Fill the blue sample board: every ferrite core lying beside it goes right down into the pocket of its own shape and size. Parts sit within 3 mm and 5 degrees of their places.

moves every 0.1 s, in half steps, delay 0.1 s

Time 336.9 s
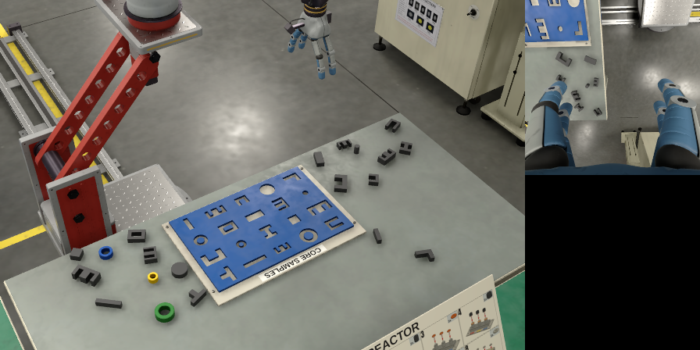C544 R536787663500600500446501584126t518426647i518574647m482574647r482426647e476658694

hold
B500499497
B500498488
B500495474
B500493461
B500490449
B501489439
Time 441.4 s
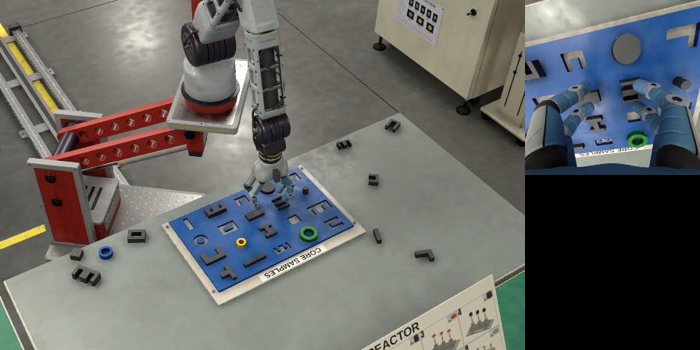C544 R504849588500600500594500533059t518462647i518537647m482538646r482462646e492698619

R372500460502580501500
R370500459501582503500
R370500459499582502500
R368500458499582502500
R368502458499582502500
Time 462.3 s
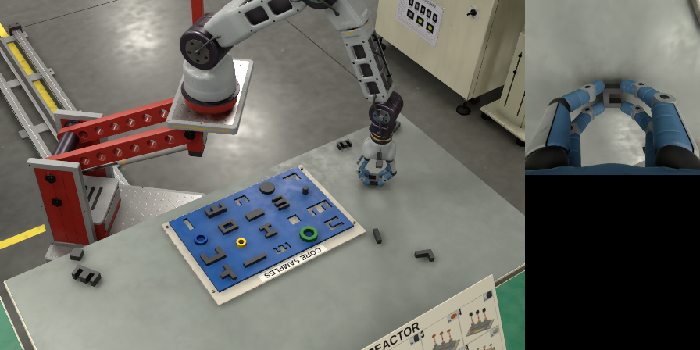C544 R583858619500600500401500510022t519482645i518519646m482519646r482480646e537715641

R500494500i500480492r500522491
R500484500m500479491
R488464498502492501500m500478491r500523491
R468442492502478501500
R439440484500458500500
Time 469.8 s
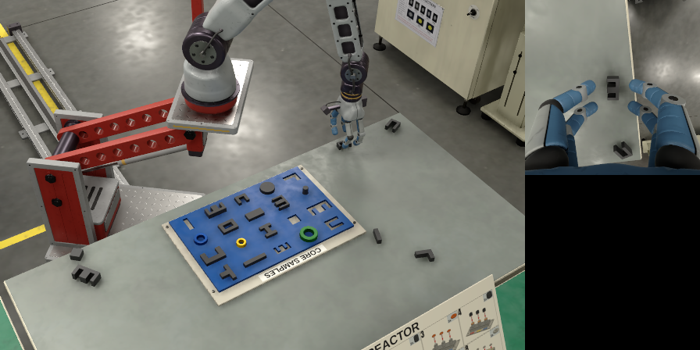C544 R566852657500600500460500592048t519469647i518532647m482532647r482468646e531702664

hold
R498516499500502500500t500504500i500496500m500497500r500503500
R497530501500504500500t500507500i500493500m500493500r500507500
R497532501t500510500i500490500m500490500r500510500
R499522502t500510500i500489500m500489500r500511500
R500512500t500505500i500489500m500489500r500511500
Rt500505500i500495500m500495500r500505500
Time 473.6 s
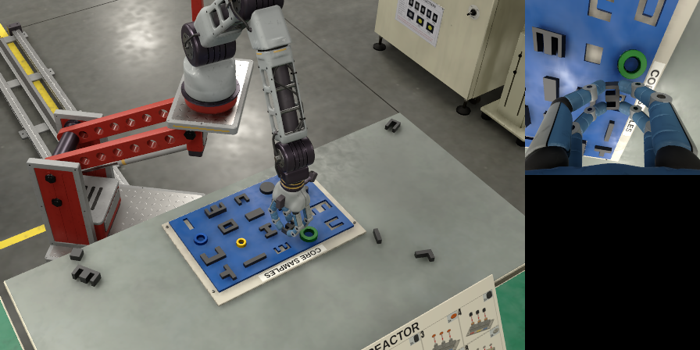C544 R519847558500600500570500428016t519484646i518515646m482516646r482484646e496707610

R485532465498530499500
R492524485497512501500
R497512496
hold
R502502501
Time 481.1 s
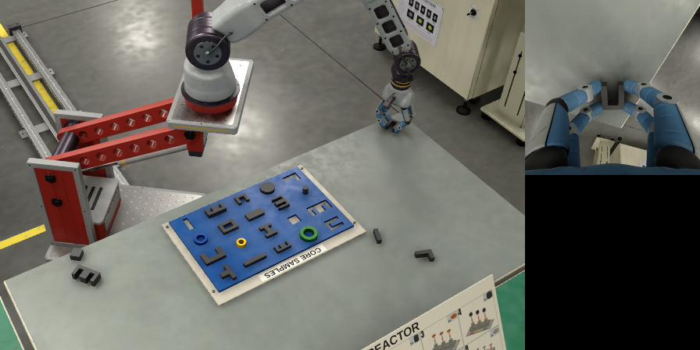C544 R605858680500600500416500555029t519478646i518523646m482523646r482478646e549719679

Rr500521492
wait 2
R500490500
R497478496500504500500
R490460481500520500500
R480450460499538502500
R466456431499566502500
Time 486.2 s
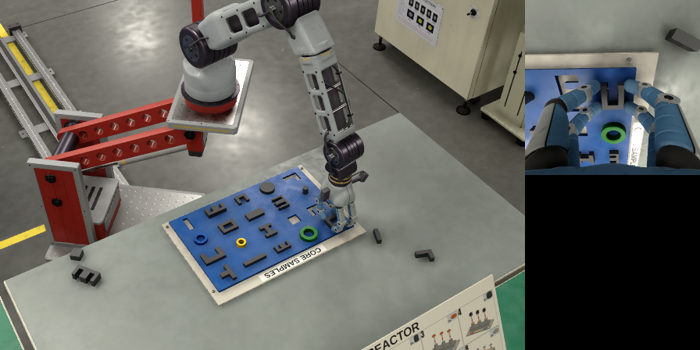C544 R551855574500600499554500416032t519476646i518524646m482525646r482477646e517715615

Rt500496500i500505500m500504500r500495500
Rt500496500i500505500m500505500
Rt500497500i500505500r500496500
R500500500r500497500
R501494498
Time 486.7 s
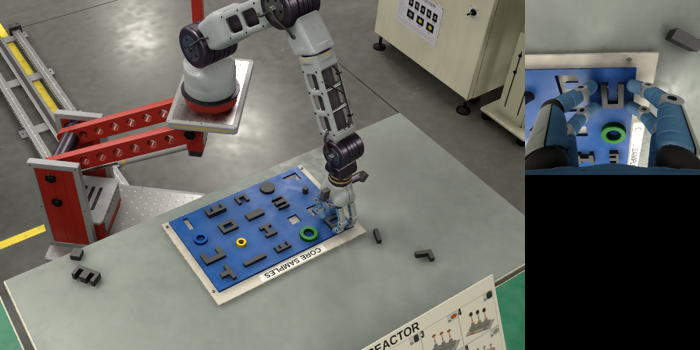C544 R551855574500600499554500416042t519471646i518529646m482529646r482472646e517715615

R509482496501490498500i500501500r500499500
R521468491501476498500i500499500m500499500
R540468480500454500500i500499501
R560478471500432500500m500500501r500500501
R573492464500416500500
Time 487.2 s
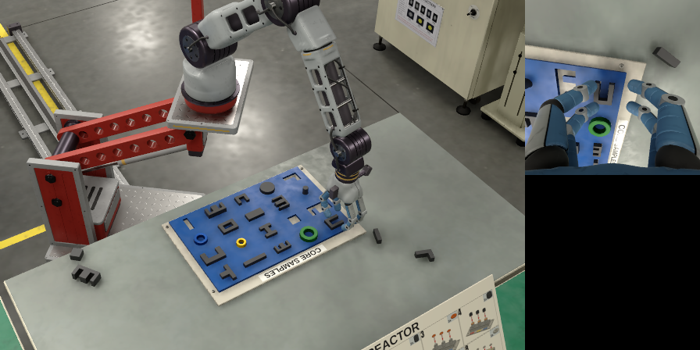C544 R557849572500600500572500430043t519471646i518530646m482529646r482471646e517713617

R578498462500410500500
R578502462500410500500
R576504463500412500500
R564508468501428498500
R545512478501450498500
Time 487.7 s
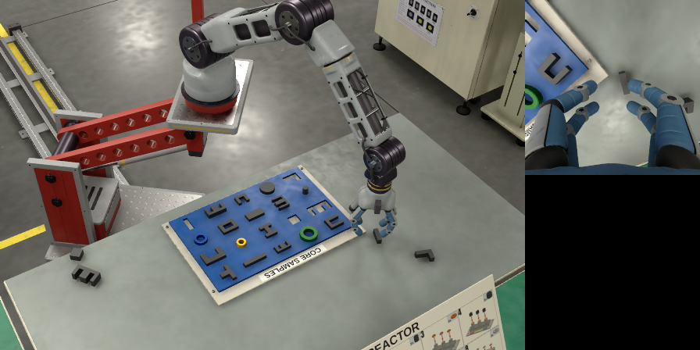C544 R576849562500600500600500499043t519471646i518529647m482530647r482471647e525724614

R524514488500472500500
R509512496498488499500
R503506499498496499500
hold
hold
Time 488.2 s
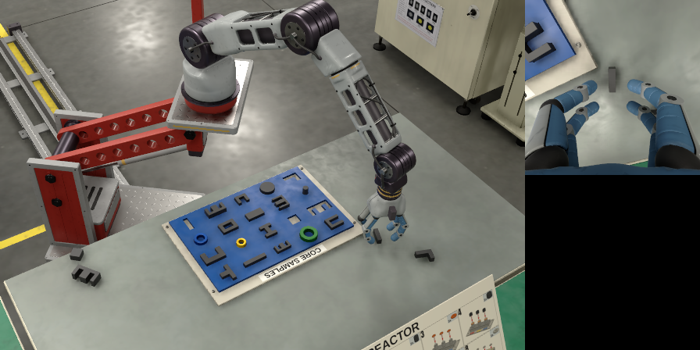C544 R581852560500600500598500517043t519471646i518529647m482530647r482471647e529730612

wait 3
R500516500t500503501i500497500m500496500r500504500
R500532500500498500500t500504501i500495500m500495500r500505500
R500536500t500505500i500495500m500495500r500505500
R501522498t500506500i500495500m500495500r500505500
R501510498t500506500i500495500m500495500r500505500
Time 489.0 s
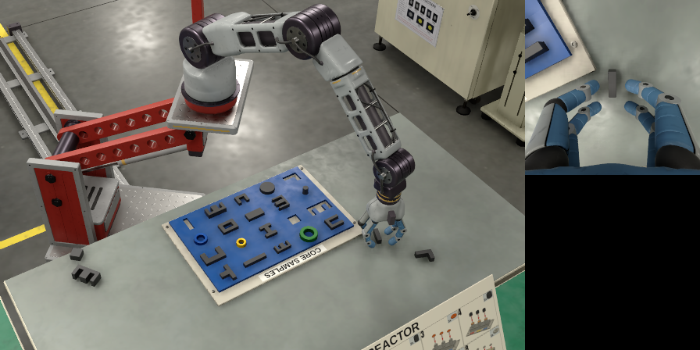C544 R581856560500600500598500518035t519475647i518525647m482525647r482475647e530733611

R500504500t500505500i500495500m500495500r500505500
Rt500506500i500495500m500495500r500505500
Rt500506500i500495500m500495500r500505500
Rt500505500i500495500m500495500r500505500
Rt500506500i500495500m500495500r500506500
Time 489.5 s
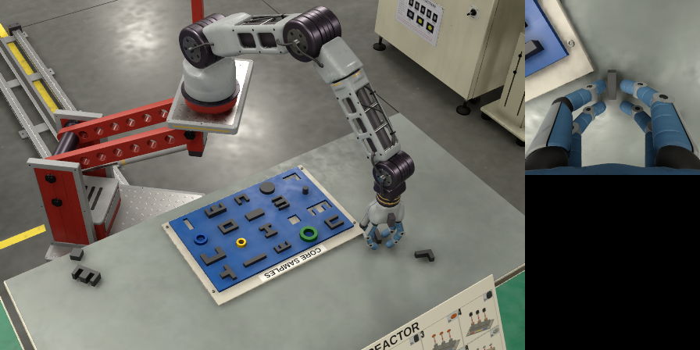C544 R581858560500600500598500518016t519485647i518517647m482517647r482483647e530733611

Ri500495500m500495500r500506500
Ri500495500m500495500
Rt500504498i500495498m500495498r500505498
Rt500509495i500487494m500488494r500511494
Rt500511494i500484492m500487493r500513493
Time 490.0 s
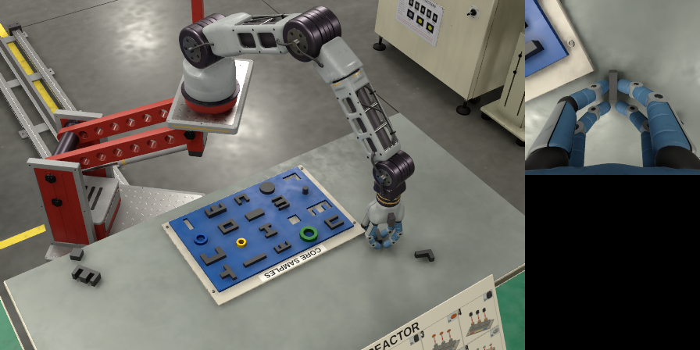C544 R581858560500600500598500518009t519489647i518514647m482511646r482490646e530733611

Rt500510496i500486494m500492496r500509496
Rt500512495i500483492m500489495r500511495
Rt500514493i500480490m500487493r500514493
Rr500513493
Rt500513494i500481491m500488494r500512494
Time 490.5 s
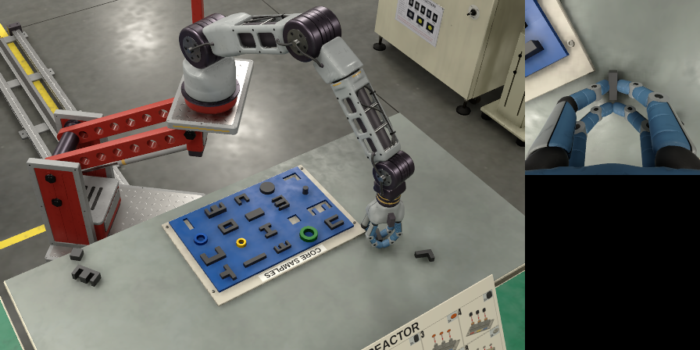C544 R581858560500600500598500518007t519490646i518513646m482506643r482495644e530733611

hold
R498496499t500514493i500480490m500486493r500514493
R498486499i500479490
R487470500500498500500t500515493
R467452503500496500500
R436450505500494500500
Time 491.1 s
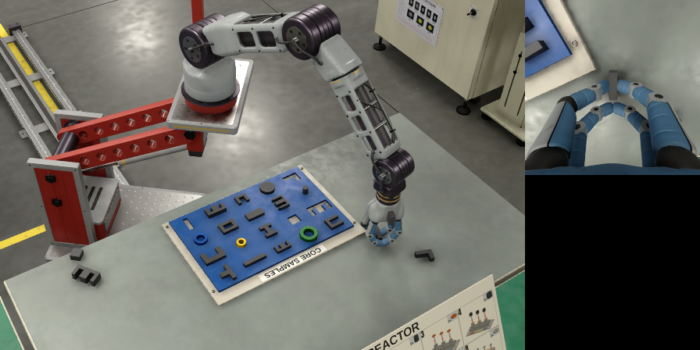C544 R580855560500600500598500518007t519490646i518513646m482506643r482495643e529731611

R406466507500492500500
R382486506502490501500
R372494508502488501500
R371498509502488501500
R371500509500488500500
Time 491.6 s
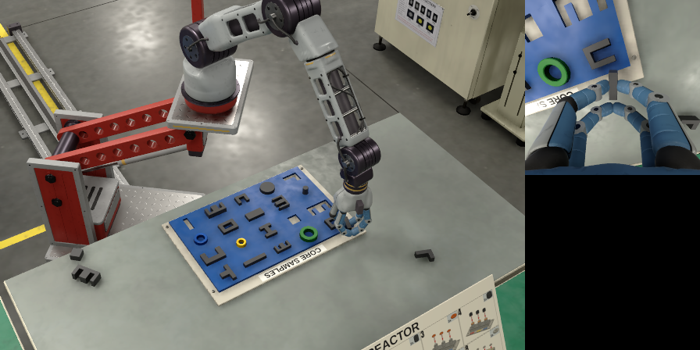C544 R553848562500600500596500527006t519490646i518513646m482506643r482495643e512714612

R370500507500490500500
R369500508499490502500
R371498509501488503500
R372498508502488501500
R372500508500488500500
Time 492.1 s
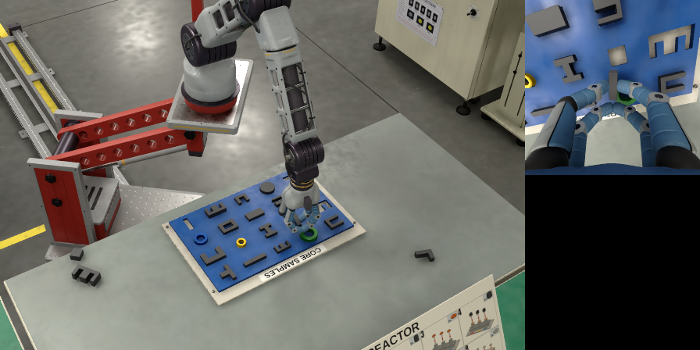C544 R523848564500600500594500535006t519490646i518513646m482506643r482495643e498707611

R371500509500488500500
R371500509499488502500
R372500508501490503500
R372500508501490503500
R372498508500488500500
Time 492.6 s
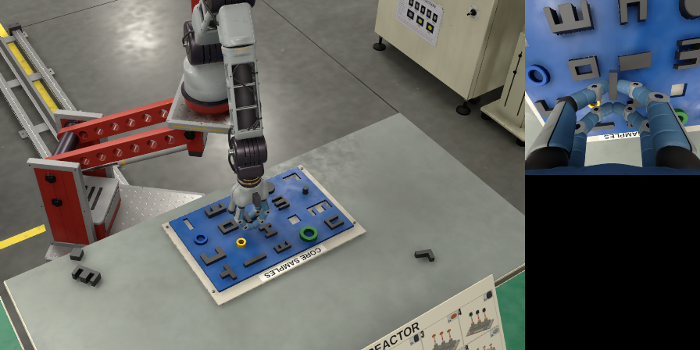C544 R491848566501600500589499545006t519490646i518513646m482506643r482495643e480702609

R374502509500488500500
R378506509499490502500
R400512506499492502500
R430520504501494503500
R463524501
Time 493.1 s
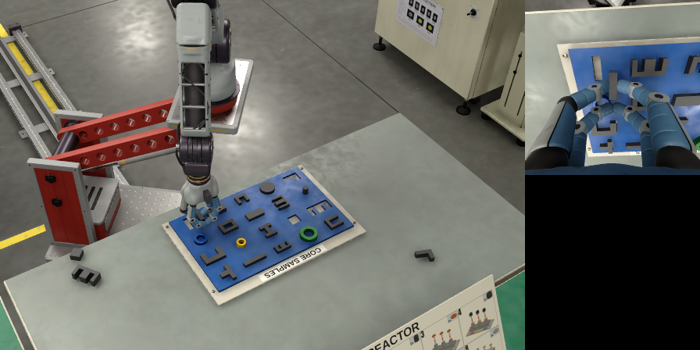C544 R460849568501600500585500553006t519490646i518513646m482506643r482495643e461701609

R485518499
R496508500
hold
hold
hold
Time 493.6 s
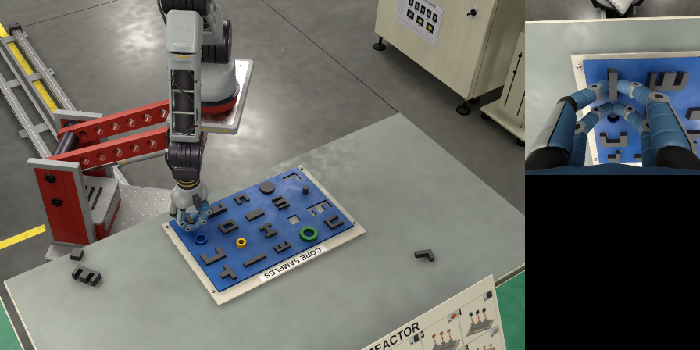C544 R455853568500600500584500554006t519490646i518513646m482506643r482495643e458704606

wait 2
R500502500500498500500
R498502499500494500500
R498504499
R498506499
R500510500
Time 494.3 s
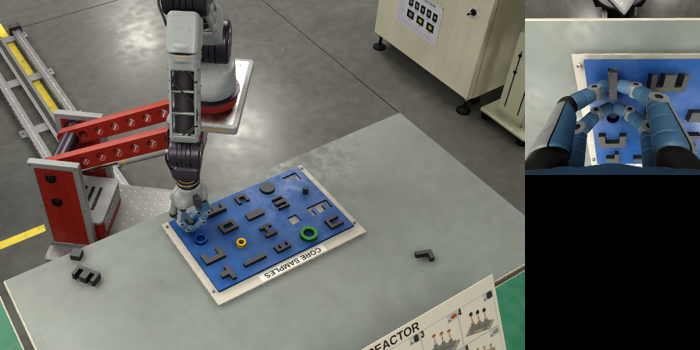C544 R455853568500600500583500556006t519490646i518513646m482506643r482495643e458704606

R500510500
R500508500
hold
hold
hold
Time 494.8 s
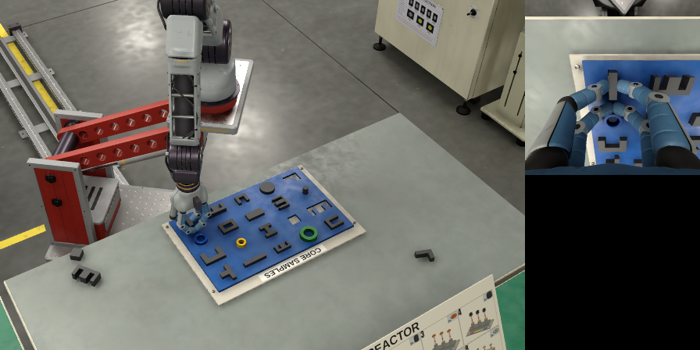C544 R455855568500600500583500556006t519490646i518513646m482506643r482495643e458705604

Rt500507497i500489496m500493497r500507497
R500502500t500501500i500499500m500499500r500501500
Rt500499500i500501500m500501500r500499500
hold
Rt500499499i500500499m500501499r500499499
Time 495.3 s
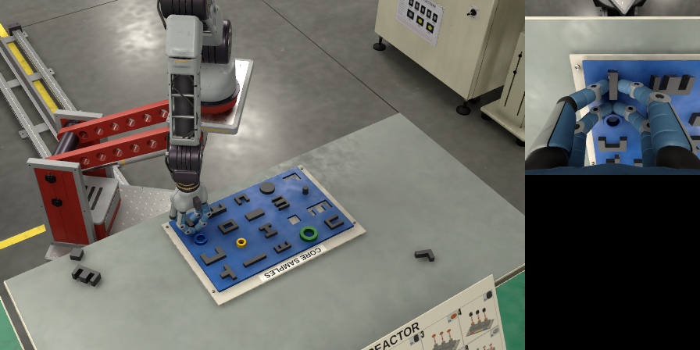C544 R455855568499600500583500556010t519489646i518514646m482508644r482493644e458705604

Rt500499500i500501500
Rt500497500i500502500m500501500r500498500
R500498500t500496500i500504500m500502500r500497500
R500492500t500490501i500508501m500508502r500491502
R495482497498504499500t500488500i500511500m500513502r500487502
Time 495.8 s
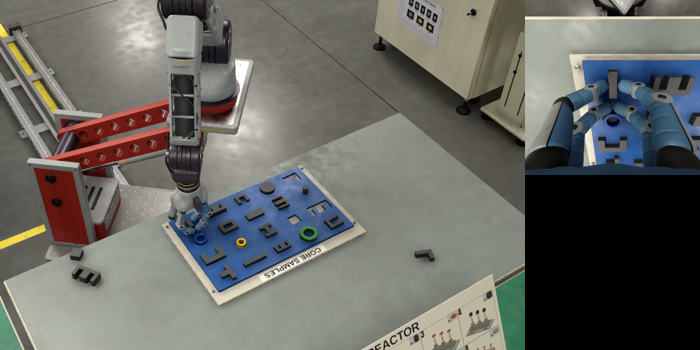C544 R455855568500600500583500556019t519483646i518518646m482511644r482489644e458705605

R487468495498510499500t500489500i500511500m500515502r500485502
R464468490500530500500t500490500i500511500m500515501r500485501
R433478481502560501500t500490500i500511500m500514501r500486501
R402492471500584500500i500507501
R386498468500600500500i500503500
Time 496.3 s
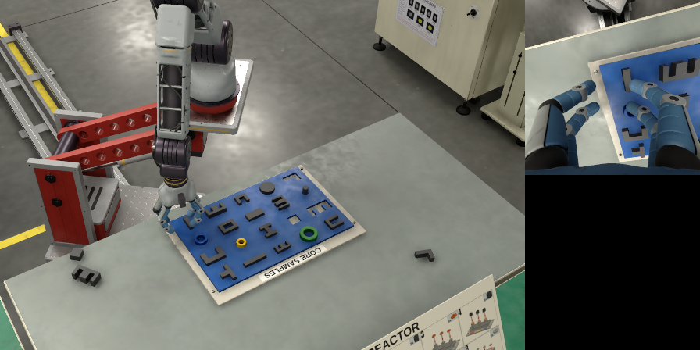C544 R445849565500600500595500530050t519467646i518533646m482531646r482469646e454702608

R378500466500606500500
R376500465500608500500
R375500466500608500500m500501500r500499500
R376500465501608503500
R376502465501608503500
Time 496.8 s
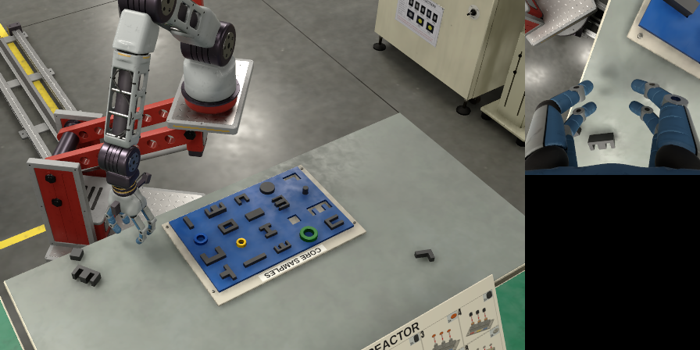C544 R415849557501600500581499442054t519465646i518535646m482534646r482466646e436708607

R376502465501606503500
R378502466499606502500
R384502467499602502500
R404508472499586502500
R433514481500560500500
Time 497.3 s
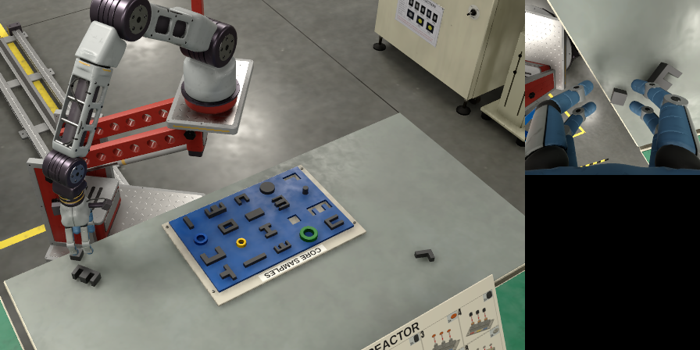C544 R382849548500600500498500400054t519465646i518535646m482534646r482466646e418720604

R464514490500532500500
R484510496499514502500
R496506498
hold
hold
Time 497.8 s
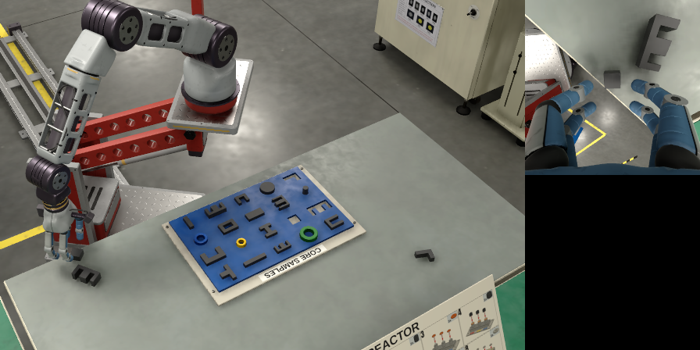C544 R377852547500600500482500402054t519465646i518535646m482534646r482466646e415723603

hold
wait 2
R501514498500498500500t500503500i500497500m500497500r500503500
R501526498t500506500i500493500m500493500r500507500
R503530499501498498500t500509500i500490500m500490500r500510500
R500522500500498500500t500510500i500489500m500489500r500511500
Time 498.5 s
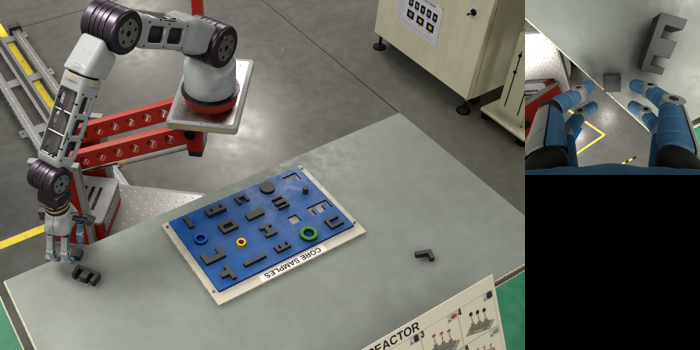C544 R378856546500600500484500401042t519471646i518529646m482528646r482472647e414726602

Rt500511500i500489500m500489500r500511500
R500504500t500502500i500496499m500496499r500504499
Rt500507498i500488497m500488497r500512497
Rt500512495i500481493m500482493r500518493
Rt500516494i500478491m500479491r500521491
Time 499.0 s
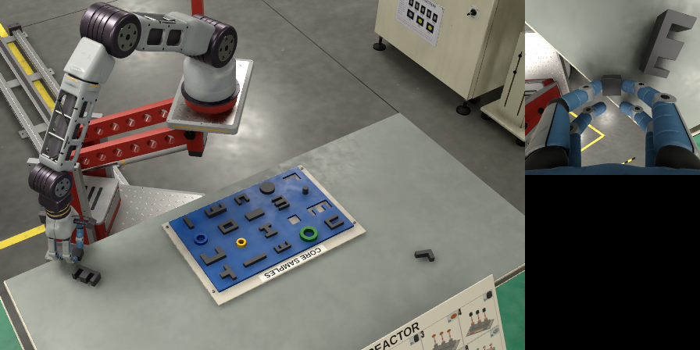C544 R378857546500600500484500401023t519480646i518518646m482511643r482489644e414727601

Ri500480492m500487494r500513494
Rt500516495i500479492m500491497r500509497
hold
Ri500478491
Rt500514495i500480492m500493497r500507497
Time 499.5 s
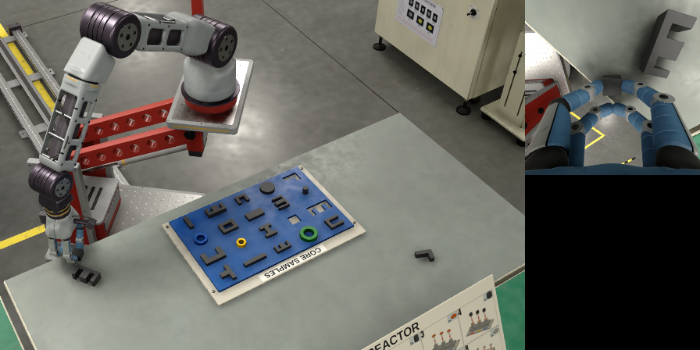C544 R378857546500600500484500401022t519481646i518518646m482506642r482494642e414727601

Rt500511496i500483494m500497498r500504498
Rt500509497i500486496m500499500r500501500
Rt499508497i500488496m500501500r500499500
R500496500t499512496i500482493m500495498r500505498
R500486500t500515494i500477490m500490495r500510495
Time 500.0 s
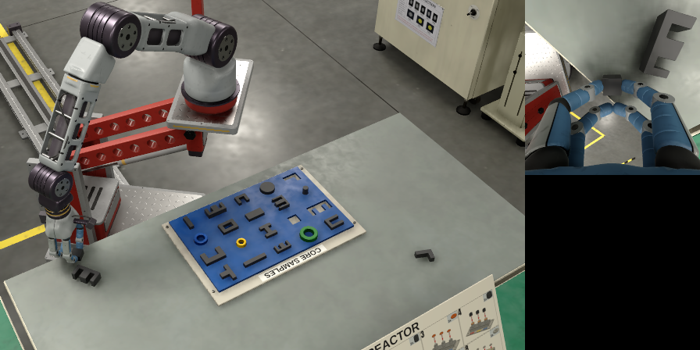C544 R378857546500600500484500401022t518481646i518519646m482507642r482493643e414727601

R512470504500502500500
R532452508500506500500t500517494i500476490m500489495r500511495
R562450515500510500500
R591466520500516500500
R612484527500518500500
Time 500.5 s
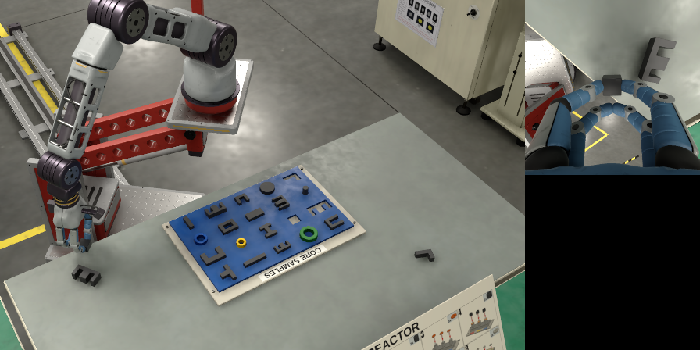C544 R386848548500600500479500402021t518481647i518518646m482506642r482495642e419719604

R622494530501520498500
R624498531501520498500
R622500530501520498500
R622500530500520500500
R622498530500522500500
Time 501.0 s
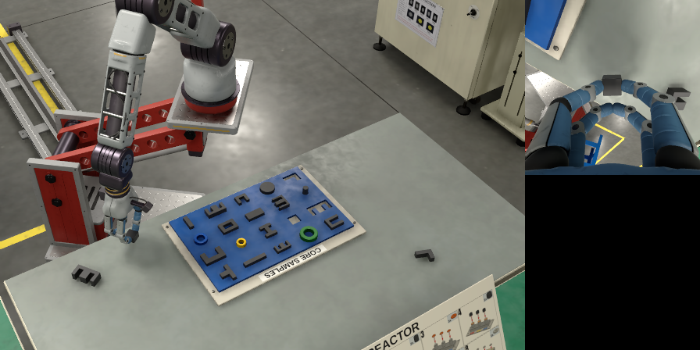C544 R417847556500600500463500407021t518481647i518518646m482506642r482495642e435708606

R624498531501522498500
R624500531501520498500
R624500531501520498500
R624500531500520500500
R622498530500520500500
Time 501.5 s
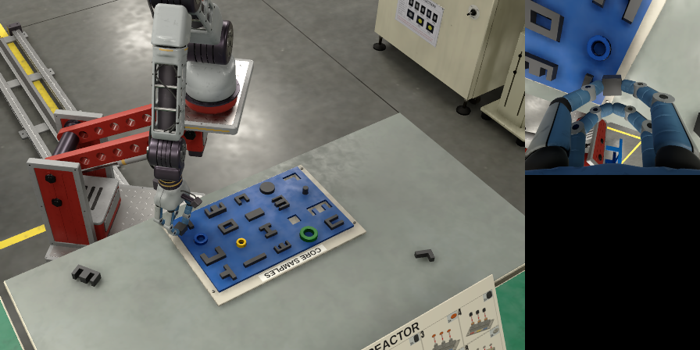C544 R448847563500600500446500416021t518481647i518518646m482506642r482495642e452702608

R622500530501520498500
R622500530501520498500
R623500528501520498500
R623500528500520500500
R622500530500522500500
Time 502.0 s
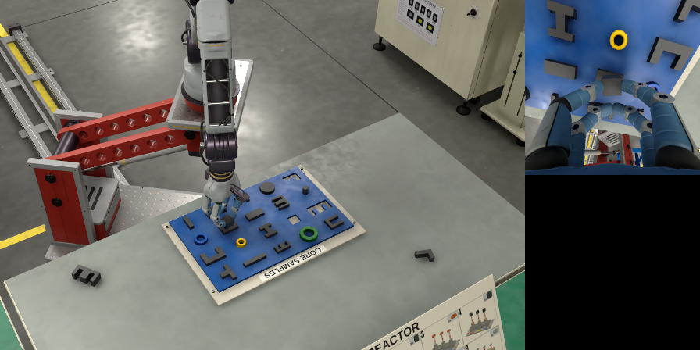C544 R479847570499600500433500426021t518481647i518518646m482506642r482495642e471700611

R622500530501522498500
R622500530501522498500t500517493i499476490
R620502529501520498500i499476490
R617504527498518499500i499476490
R596512523499516497500i498476490
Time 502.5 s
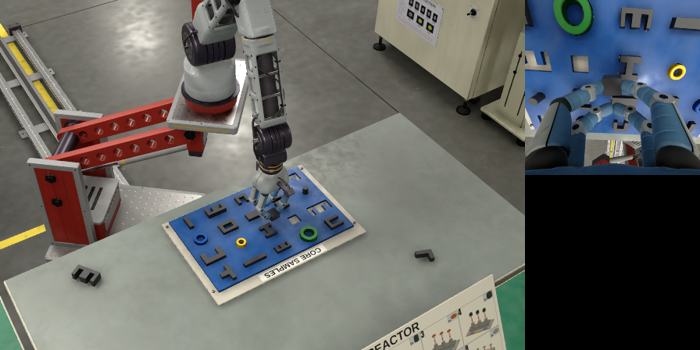C544 R513848579499600500419499441021t518481647i518518646m482506642r482495642e494701617

R569520516501512498500i498476490
R537524508i498476490
R514518503i498476490
R502508501i498476490
Ri498476490
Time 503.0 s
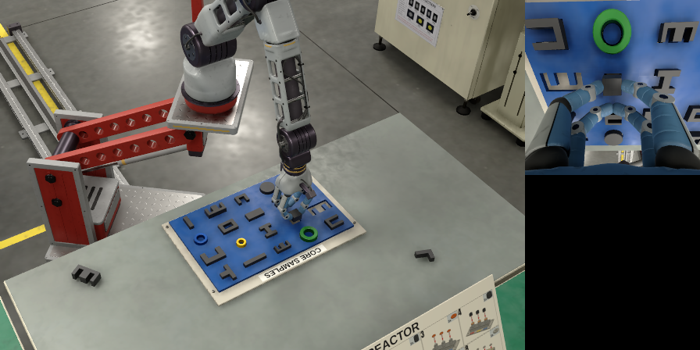C544 R522852581500600500416500445021t518481647i518518646m482506642r482495642e501704616

R500500500i498476490
Ri498476490
Ri498476490
Ri498476490
Ri498476490
Ri498476490
Ri498476490
Ri498476490
R500502500i498476490
Rt501517493i497476490
R498506499i497476490
R498506499i497476490
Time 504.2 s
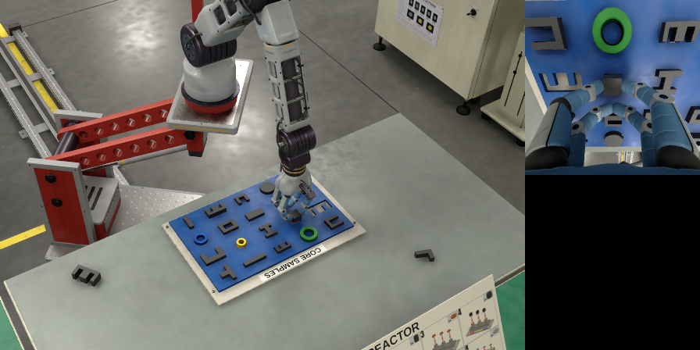C544 R522853581500600500416500445021t519481647i518518646m482506642r482495642e501705616

R500508500i497476490
R500508500i497476490
R500510500i497476490
R501508498i497476491
R501498498i497476491
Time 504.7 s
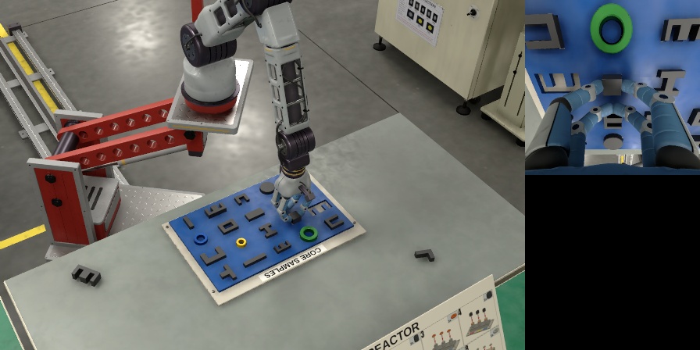C544 R522854581500600500416500445021t519482646i518519646m482506642r482495642e502706614

Ri498476490
Ri498475490
Ri498475490
Ri498475490
Ri498476490
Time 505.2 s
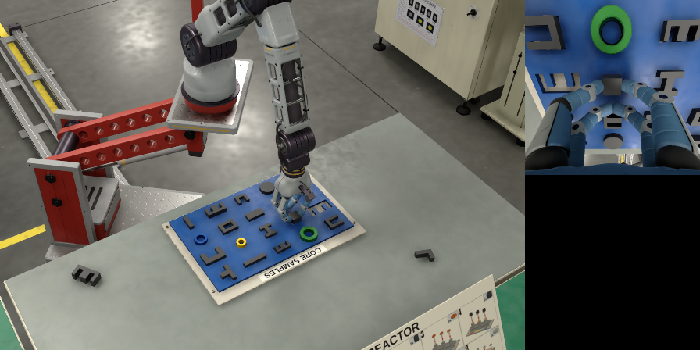C544 R522854581500600500416500445021t519482646i518519646m482506642r482495642e501706615

Ri498476490
R501496498i498476490
R500494500i498475490
Ri498475490
R501500503500498500500i498475490
R501506503i498475489
R499508502i498475489
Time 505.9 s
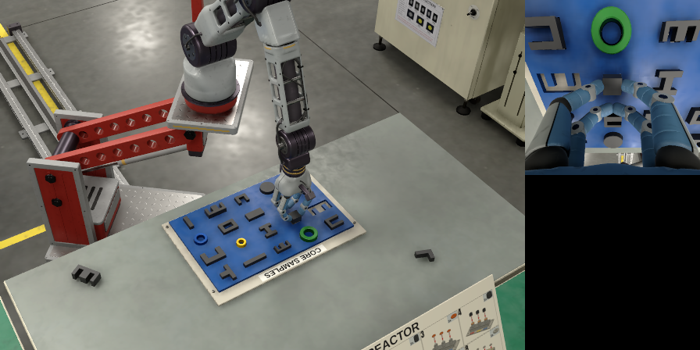C544 R522853581500600500417500445021t519482646i518519647m482506642r482495642e501705615

R500510500i498475489
R500510500i498475489
Ri498476490
Ri498476490
Ri498476490
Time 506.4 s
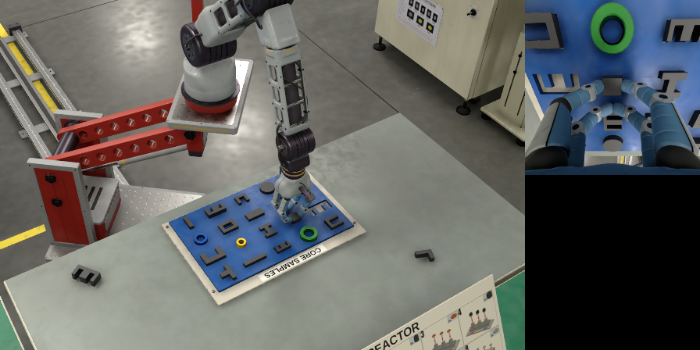C544 R522855581500600500417500444021t519482646i518519646m482506642r482495642e502706614

Ri498476490
Rt499514495i498479492m500491496r500509496
R500502500t500506498i499491497m500496498r500504498
R500504500t501500500i500500501m500501500r500499500
Rt501500500i500501500
Rt500499500i500501500
Ri500501500m500501500r500499500
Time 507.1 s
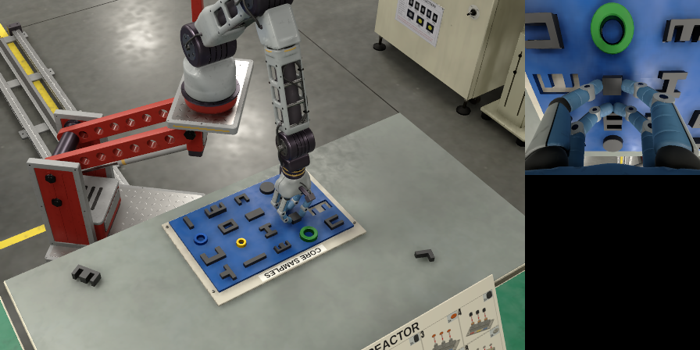C544 R522855581500600500417500444024t520480647i518520646m482507643r482493643e502706614

Rt500498500i500502500m500502500r500498500
Rt500495500i500505500m500507501r500493501
Rt499494500i500506501m500511503r500488503
Rt499494500i500506501m500511503r500488503
R500500500t499495500i500506501m500509502r500491502
R500494500t499492500i500511501m500509501r500491501
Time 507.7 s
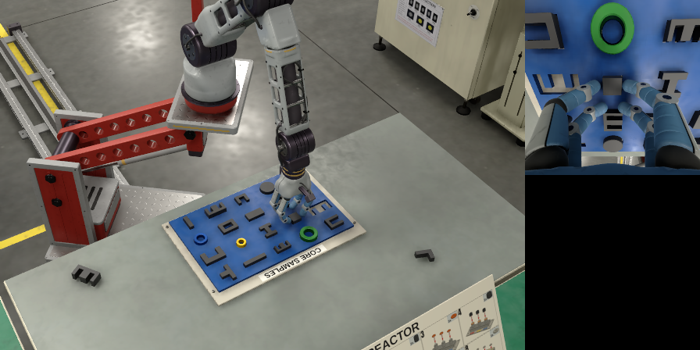C544 R522855581500600500417500444032t519475646i518522646m482517645r482482645e502706614

R496486498t500492500i500515501m500511501r500490501
R489472494t500492500m500512501r500488501
R469468486500496500500t500494500m500511500r500489500
R437474474500492500500t500497500i500501499
R408488461500488500500m500504500r500496500
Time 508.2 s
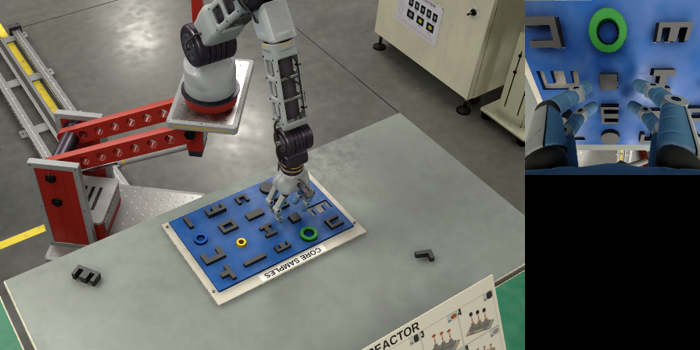C544 R520851580500600500417500444058t518463646i518537647m482533647r482467647e499703616

R387496452500486500500
R378500448500484500500
R377500447500484500500
R377500447499484502500
R377500447499484502500
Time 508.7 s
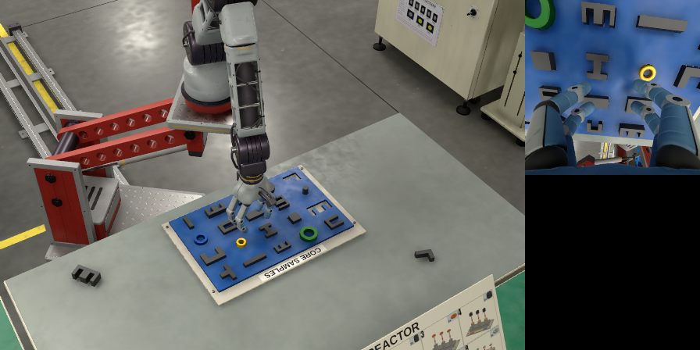C544 R492849568501600500425501434058t518463646i518537646m482537646r482463647e481702610

R376500449499482502500
R377500447499484502500
R378502448499484502500
R377502447500484500500
R377500447500484500500
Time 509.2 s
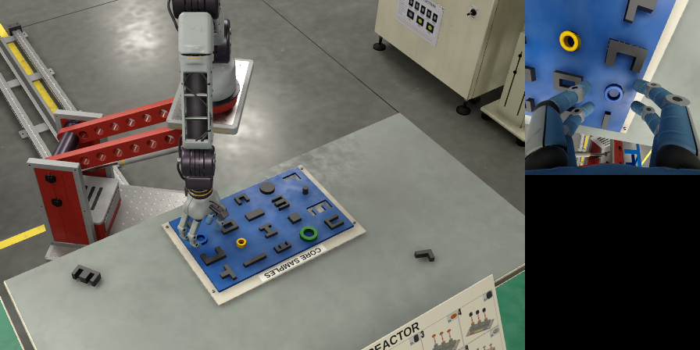C544 R458849554500600500436500423058t518463646i518537646m482537646r482463647e458707603

R377500447499484502500
R377500447499484502500
R377500447499484502500
R377500447500484500500
R377500447499484502500
